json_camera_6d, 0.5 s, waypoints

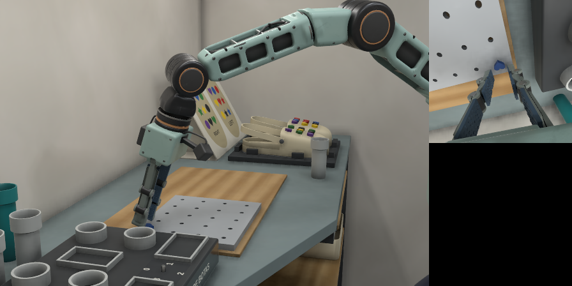R -133 133 1014, -30 91 30, -29 21 -93, 30. Base. Camera 401, 0 -98 -21
{"arm": {"position": [-0.133, 0.133, 1.014], "rotation": [0.908, 0.365, -0.205, -0.295, 0.209, -0.932], "gripper": 0.030}, "base": [0.000, 0.000, 0.000]}

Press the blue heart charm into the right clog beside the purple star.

{"arm": {"position": [-0.133, 0.141, 1.015], "rotation": [0.908, 0.366, -0.204, -0.294, 0.209, -0.933], "gripper": 0.030}, "base": [0.000, 0.000, 0.000]}
